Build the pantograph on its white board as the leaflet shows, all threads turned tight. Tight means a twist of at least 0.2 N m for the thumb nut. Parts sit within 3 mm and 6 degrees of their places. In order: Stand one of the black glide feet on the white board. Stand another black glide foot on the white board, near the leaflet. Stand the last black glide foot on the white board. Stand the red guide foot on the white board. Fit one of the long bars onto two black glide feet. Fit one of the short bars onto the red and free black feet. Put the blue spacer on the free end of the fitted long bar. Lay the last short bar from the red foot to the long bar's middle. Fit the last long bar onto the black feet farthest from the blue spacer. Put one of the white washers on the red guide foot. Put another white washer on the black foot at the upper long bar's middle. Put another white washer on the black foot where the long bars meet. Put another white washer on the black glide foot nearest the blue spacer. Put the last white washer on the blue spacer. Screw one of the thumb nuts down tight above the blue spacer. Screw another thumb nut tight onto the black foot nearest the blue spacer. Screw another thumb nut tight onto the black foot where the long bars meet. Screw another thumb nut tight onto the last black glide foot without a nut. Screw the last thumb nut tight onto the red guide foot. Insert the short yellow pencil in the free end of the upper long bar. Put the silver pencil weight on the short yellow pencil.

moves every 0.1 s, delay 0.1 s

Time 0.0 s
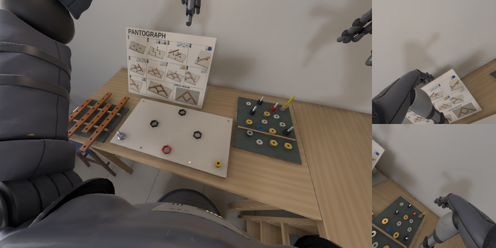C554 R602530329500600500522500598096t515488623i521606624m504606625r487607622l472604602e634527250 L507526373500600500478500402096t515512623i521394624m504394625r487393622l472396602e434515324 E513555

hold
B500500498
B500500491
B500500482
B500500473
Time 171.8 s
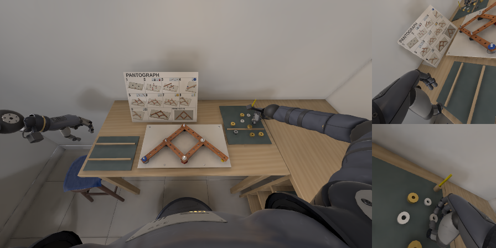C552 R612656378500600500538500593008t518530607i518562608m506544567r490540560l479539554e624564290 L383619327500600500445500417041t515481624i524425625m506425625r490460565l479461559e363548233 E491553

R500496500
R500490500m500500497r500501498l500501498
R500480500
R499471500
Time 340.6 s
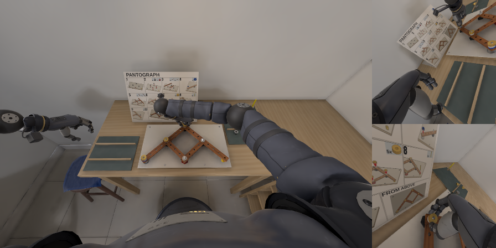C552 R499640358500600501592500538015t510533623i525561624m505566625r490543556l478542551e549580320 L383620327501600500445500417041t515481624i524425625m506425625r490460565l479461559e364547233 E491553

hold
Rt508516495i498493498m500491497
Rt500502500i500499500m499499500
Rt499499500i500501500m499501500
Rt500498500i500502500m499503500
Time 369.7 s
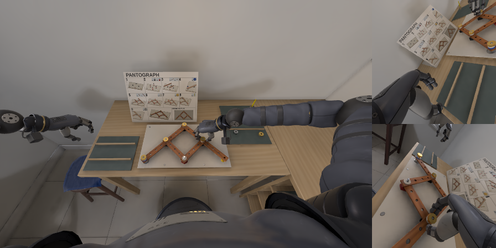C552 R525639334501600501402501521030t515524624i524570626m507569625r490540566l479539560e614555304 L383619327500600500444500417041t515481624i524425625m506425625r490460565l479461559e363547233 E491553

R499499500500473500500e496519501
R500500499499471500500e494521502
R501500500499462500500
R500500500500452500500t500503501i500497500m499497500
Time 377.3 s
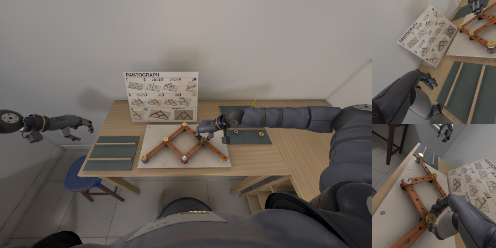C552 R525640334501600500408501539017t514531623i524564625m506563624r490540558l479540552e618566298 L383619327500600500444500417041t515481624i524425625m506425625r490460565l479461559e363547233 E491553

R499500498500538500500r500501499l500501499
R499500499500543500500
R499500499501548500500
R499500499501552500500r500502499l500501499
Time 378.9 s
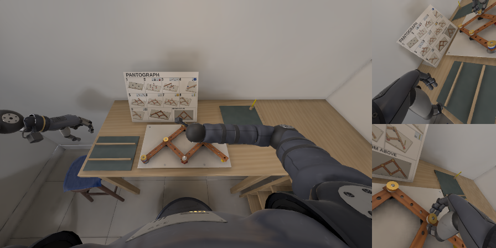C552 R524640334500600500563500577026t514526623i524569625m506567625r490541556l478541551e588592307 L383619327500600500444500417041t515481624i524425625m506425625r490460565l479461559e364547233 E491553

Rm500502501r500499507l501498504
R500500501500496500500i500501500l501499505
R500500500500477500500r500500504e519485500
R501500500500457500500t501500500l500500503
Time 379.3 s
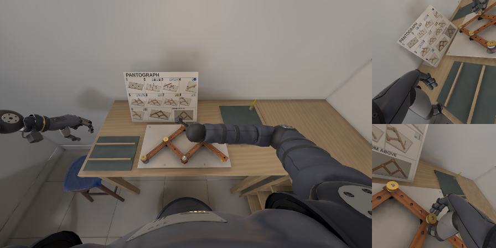C552 R524640334500600500557500582029t514524624i524569625m506569625r490540563l479539557e592590307 L383619327500600500445500417041t515481624i524425625m506425625r490460565l479461559e364547233 E491553

R502500499500449500500r500500502
R502500499500447500500l500500502e545467485
R501499499500447501500
R501499500500448501500
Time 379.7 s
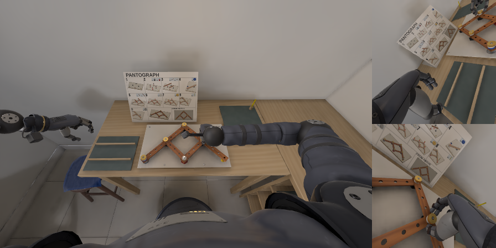C552 R524640334501600500484501599030t515525624i524570625m506569625r490540565l478539559e610576302 L383619327500600500445500417041t515481624i524425625m506425625r490460565l479461559e363547233 E491553

R501500500500451501500e525470488
R501500500500455501500
R500499500500460501500e505471504
R500499501500467501500
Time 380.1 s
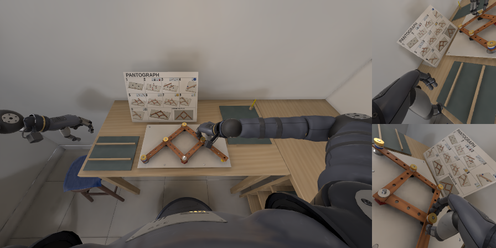C552 R525640333501600500423501564030t515525624i524570625m506569625r490540566l478539560e617564300 L383619327500600500445500417041t515481624i524425625m506425625r490460565l479461559e363547233 E491553

R500499502500473501500
R500500501499474500500
R501499501500474500500
R501499502500474500500
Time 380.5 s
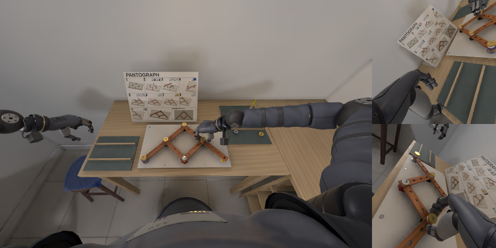C552 R525640334501600500403501526030t515525624i524570625m506569625r490540566l478539560e614555304 L383619327500600500444500417041t515481624i524425625m506425625r490460565l479461559e363547233 E491553

R500500501500473500500e493510505
R499500499500473500500e496519501
R500500499500467500500e490524504
R500500500500456500500
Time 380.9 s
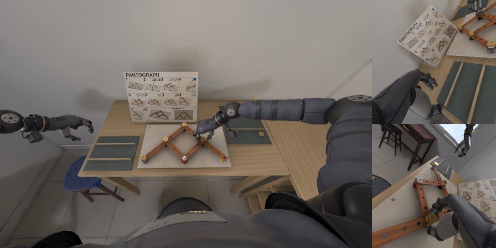C552 R525640334501600501401501484030t515525624i524570625m506569625r490540566l478539560e611562306 L383619327500600500444500417041t515481624i524425625m506425625r490460565l479461559e363547233 E491553

R500500501499449500500t500503500i500499500m500498500
R499500501500447500500t501510498i499495499m500495498r500500499l501500498
R499500501500447500500t500505500i500495500m500495500r500500501l501500500e459502525
R499500500500447500500t500503500m500495500
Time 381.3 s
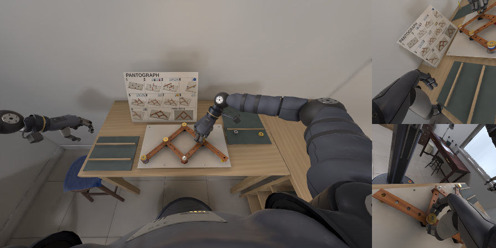C552 R525640334500600500440500420022t516529624i523567625m506566625r490540565l479539559e595566315 L383620327500600500445500417041t515481624i524425625m506425625r490460565l479461559e363547233 E491553

R499500500500458499500t499498500i500502500m500501500l500500501
R500500501500478499500t500509498i499497499m500498499r500500499l500500499
R501500500501505499500t502520493i499492497m500494496r500500497l500500497e502497500
R502500499501532499500t502523492i499489497m500490496
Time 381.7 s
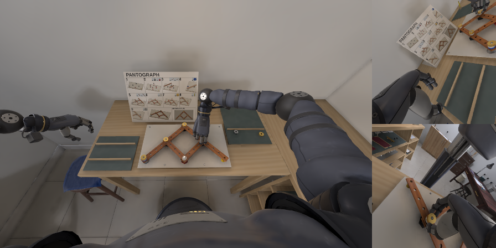C552 R524640334500600500483500401020t516530624i523566625m506565625r490540566l479539559e588566319 L383619327500600500444500417041t515481624i524425625m506425625r490460565l479461559e364547233 E491553

R502500499500548500500t502516495i499491498m500493498r500500497l501500497e539499481
R502500499500554501500t503518494i498490498m500492498r500500497
R501500498500555500500t504521493i498489497m500491497l501500498
R501500498500554500500t505523491i498488496m500490495r500500497l500500498e538491474
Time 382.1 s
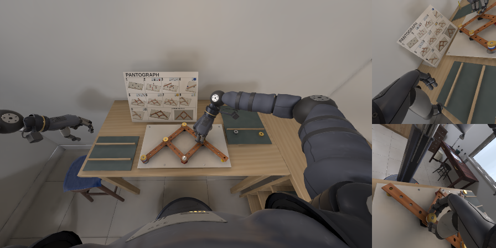C552 R525640334500600500422501437018t514532623i524565625m506564625r491540562l479539556e604566310 L383619327500600500444500417041t515481624i524425625m506425625r490460565l479461559e363547233 E491553

R501500499500549500500t505524491l500500498e529484480
R501500499500540500500r500500497l500500498
R500500498501533501500m500490496r499501497l500501498
R500500498501531501500
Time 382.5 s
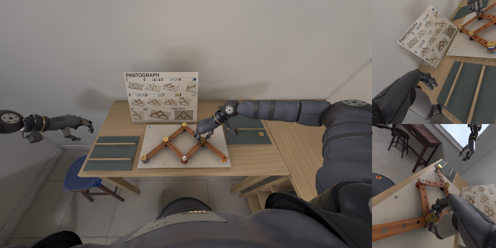C552 R525640334501600500400501499017t515532623i524565625m506563624r491540559l479539553e614561303 L383619327500600500445500417041t515481624i524425625m506425625r490460565l479461559e363547233 E491553

R500500498500530500500e511506488
R499500498500530500500t505523491r500501499l500501499e510521484
R499500498500531500500e507529483
R499500498500534500500e503533484
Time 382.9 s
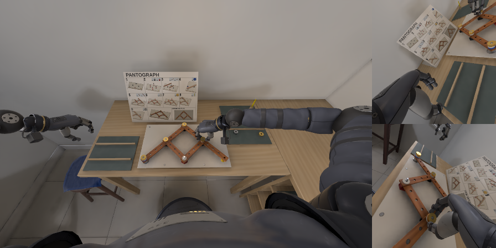C552 R525640334501600500410501544017t515532623i524565625m506563624r490541557l478541552e618567297 L383619327500600500444500417041t515481624i524425625m506425625r490460565l479461559e363547233 E491553

R499500498500540500500r500501499l500501499
R498500499501545500500
R498500499501549500500
R498500499501553501500
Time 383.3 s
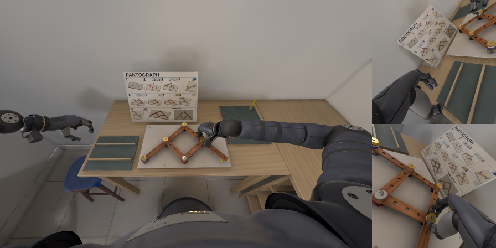C552 R525640334501600499452501588017t516532623i524565625m506563624r490542556l478542551e613581295 L383619327500600500444500417041t515481624i524425625m506425625r490460565l479461559e363547233 E491553

R498500500501554500500
R498499500501551500500t503517494i498491497m500493497r500501500e455533514
R498499500501539500500t501505499i499497500m500498500r500501500
R498499501500527499500t500499500i500501500m500501500r500499500
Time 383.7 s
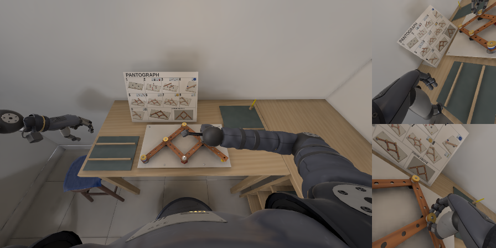C552 R524640333500600500527500596017t516532623i524565625m506563624r490543556l478542551e597595300 L383619327500600500445500417041t515481624i524425625m506425625r490460565l479461559e363547233 E491553

R499500501500521499500t500498500i500502500m500502500r500499500
R499500500500520500500t501498500i500504500m500503500e480507505
R498500500500519500500i500503500m500503500e484485521
R499500501500513500500t501499500i500501500e491476524
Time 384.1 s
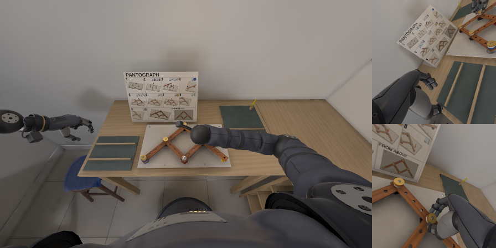C552 R524640333500600499556501583023t516529624i524569625m506566624r490542556l478542551e589596304 L383619327500600500445500417041t515481624i524425625m506425625r490460565l479461559e363547233 E491553

Ri500498500
R501499500500501500500i500498500m500499500
R501499499
R500500499500499500500
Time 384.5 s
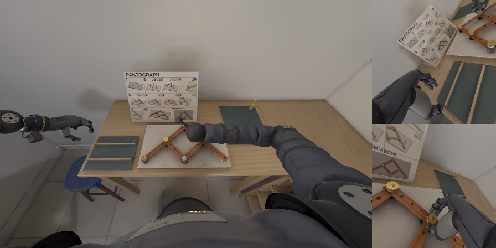C552 R524640334500600500563500578025t516528624i524568625m506567624r490542556l478542551e588592307 L383619327500600500444500417041t515481624i524425625m506425625r490460565l479461559e363547233 E491553

R500500500500482500500
R500500500500460500500t499498500i500501500m500501500r500499502l500499501e534475497
R501500500500449500500
R502500499500447500500
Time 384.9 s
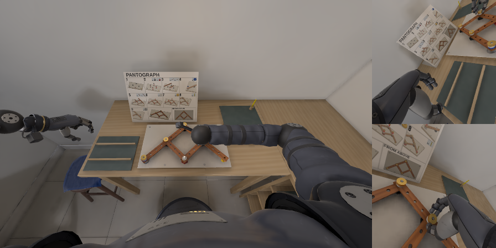C552 R524640334500600500528500596025t516527624i524568625m506567624r490541557l478541551e600584305 L383619327501600500444500417041t515481624i524425625m506425625r490460565l479461559e364547233 E491553

R501499499500447501500t500499500m500501500r500500502l500500503e542467483
R500499500500447501500t500499500r499501504l501499503
R501499500500450501500i500501500m500502500r500500504
R501500500499455501500m500501501r500500504l501498503
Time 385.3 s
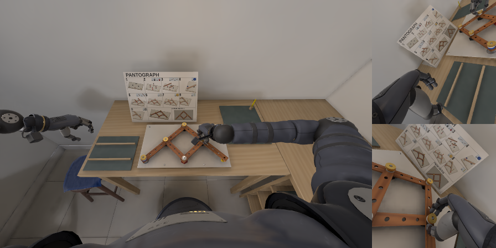C552 R524640333501600500450501587028t515525624i524568625m506568624r490541560l478540554e615571299 L383619327500600500444500417041t515481624i524425625m506425625r490460565l479461559e363547233 E491553

R501500500499460501500t500499501r500500503l501499503e506471503
R500499501500466501500r500500502l501499503
R500499502500472501500r500500502l500500502e496474511
R500499501500474501500l500500502
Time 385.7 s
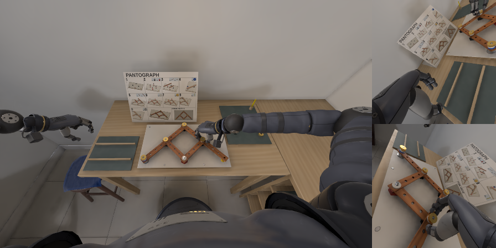C552 R525640333501600500411501546030t515524625i524569625m506569625r490541564l479539558e616559302 L383619327500600500445500417041t515481624i524425625m506425625r490460565l479461559e363547233 E491553

R501499502500474500500r500500502
R501500501500474500500r500499501
R500500500500473500500e494510504
R500500500500473500500e495521501
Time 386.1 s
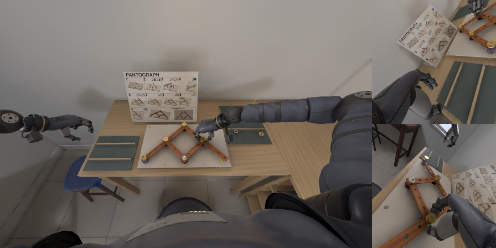C552 R525640334501600500400501508030t515524625i524569625m506569625r490540566l479539559e613556305 L383619327500600500444500417041t515481624i524425625m506425625r490460565l479461559e363547233 E491553

R500500500500469500500e492523503
R500500500500459500500
R499500500500450500500t500503499m500499500
R498500501500447500500t500508498i499498500m500497499r500500499
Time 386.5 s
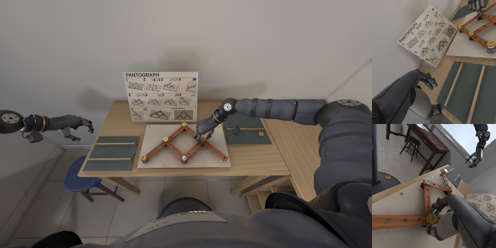C552 R525640334501600501411501454030t515524625i524569625m506569625r490540566l479539559e605565310 L383619327500600500444500417041t515481624i524425625m506425625r490460565l479461559e363547233 E491553

R499500501500447500500t500506500i500496500m500495500r499500500
R500500500500447500500i500496500m500495500e458500523
R500500500500454499500t499497500i500496500m500496500r500500501
R500500500500474499500i500496500m500501500
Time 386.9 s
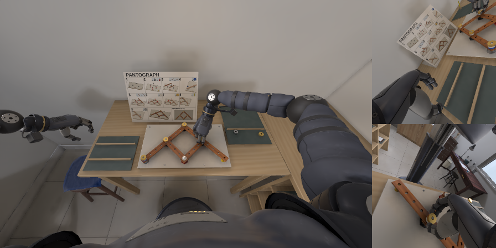C552 R524640334499600500470500405021t516529625i524566625m506565626r490540566l479539559e588566319 L383619327500600500445500417041t515481624i524425625m506425625r490460565l479461559e363547233 E491553

R501500500500499499500i500495500
R502500500501527499500t501511498i499497499m500496498r500500499
R502501500501546500500t502522494i498492497m500489496r500500497l500500498e536499483
R502500500500553500500t503531489i497487495m500484494l501500497
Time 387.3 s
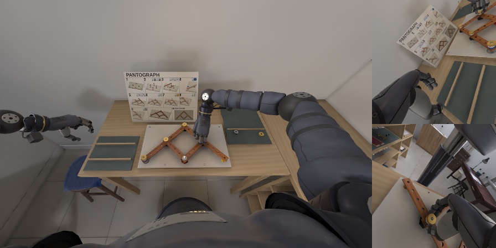C552 R525640334500600500457501410019t515529624i524563625m506565625r490540566l479539559e595566316 L383619327500600500444500417041t515481624i524425625m506425625r490460565l479461559e364547233 E491553

R501500500500554500500t504531487i498485494m499483493r500500497e541495475
R500500499501554500500r500500497l501501497
R500500499501550500500r500500497e530488479
R500500500500540501500r500500497l500500498
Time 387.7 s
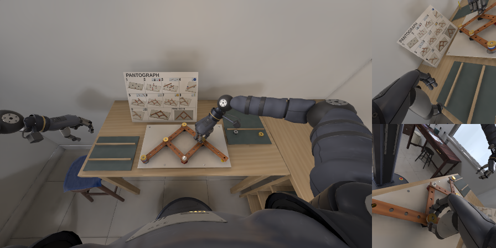C552 R525640334501600500405502469016t514532623i525563625m505563625r490540562l479540555e611563306 L383620327500600500444500417041t515481624i524425625m506425625r490460565l479461559e363547234 E491553

R500500500500532501500r500500497l500500498e513487491
R500500500500529500500
R500500499500528500500i496485495m501485493r500501497l500501498e506490496
R500500499500527500500
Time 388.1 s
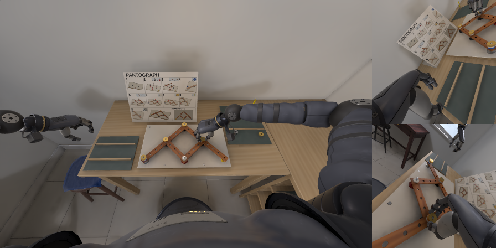C552 R525640334501600500402501518015t515532623i525563625m504563625r490540559l479540553e615558303 L383619327500600500444500417041t515481624i524425625m506425625r490460565l479461559e363547233 E491553

R500500499500527500500
R500500499500528500500i497484494r499501499l500501499
R499500499500533500500
R499501499500539500500
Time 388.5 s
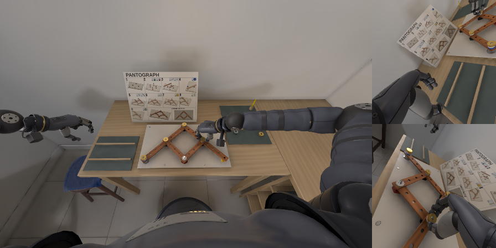C552 R525640333501600500418501557016t515532623i524564625m505563625r490541557l478541552e617565299 L383619327500600500444500417041t515481624i524425625m506425625r490460565l479461559e363547233 E491553

R499500500500544500500r500502499e489527502
R499500500500549500500
R499500500500553499500e468532516
R499500500500554499500
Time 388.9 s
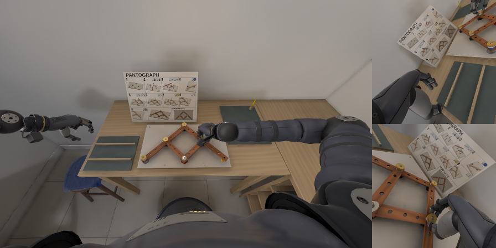C552 R524640334499600500473500596016t515532623i524564625m505563625r490543556l478542551e609577302 L383619327500600500445500417041t515481624i524425625m506425625r490460565l479461559e363547233 E491553

R499500501500554499500e455532518
R499500501500554499500
R500500500499548499500
R501500500499528499500
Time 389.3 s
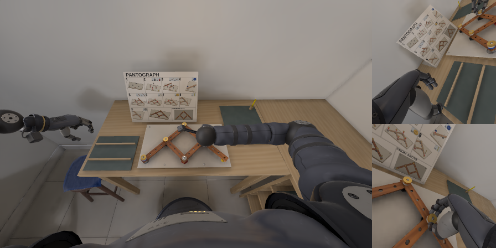C552 R524640334499600500550500587016t512532623i524563625m506564625r490543556l478541551e590591307 L383619327500600500445500417041t515481624i524425625m506425625r490460565l479461559e363547233 E491553

R501500499
Re497498502
Rt510529488i497486495m500483492
hold
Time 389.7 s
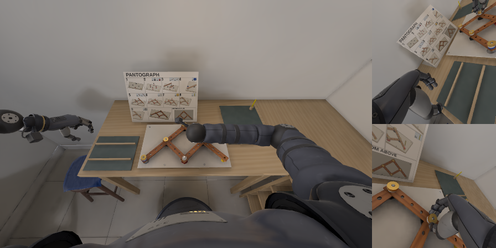C552 R524640334499600500563500578016t510532623i524562625m506564625r490543556l478541551e588591308 L383619327500600500444500417041t515481624i524425625m506425625r490460565l479461559e363547233 E491553

Rt507520493i498491497m500488495
Rt501505499i499498499m499497499
Rt499499500i500501500m499501500
Rt499498500i500502500m499502500
Rt500497500i500503500m500503500
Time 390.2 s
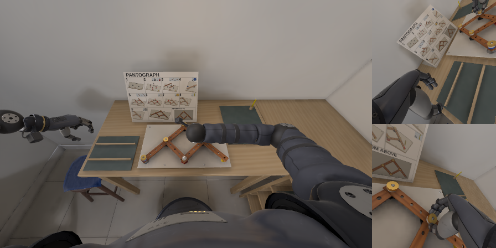C552 R524640334500600500563500578020t510530624i525565625m506566625r490543556l478541551e588591308 L383619327500600500445500417041t515481624i524425625m506425625r490460565l479461559e364547233 E491553

Rt501495500i499504500m500504500r500500501l500500501
Rt503495500i499505500r500500503
Ri499503500m501501500r500499503l501498505
Rt503498501i500500501r500498507l500499503
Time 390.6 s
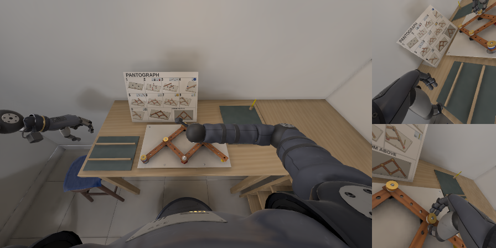C552 R524640334500600500563500578030t513525624i524570625m506570625r490542558l478541553e588591308 L383619327500600500444500417041t515481624i524425625m506425625r490460565l479461559e363547233 E491553

Ri500499500r500499504l501497504
Rr500500504l501498503
Rt501500500r500500502
Rr500500502l500500502
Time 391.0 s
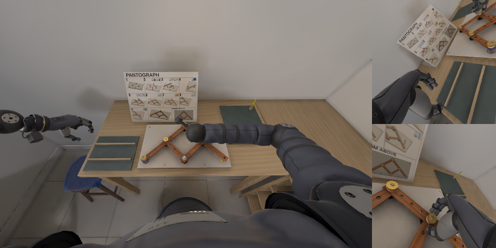C552 R524640334500600500563500578030t514524625i524569625m506569625r490541564l479538558e588591308 L383619327500600500444500417041t515481624i524425625m506425625r490460565l479461559e363547233 E491553

R500500500500495500500r500500502
R500500500500479500500r500500502
R501499500500465500500r500499501l500501501
R502499500500460500500e535475493
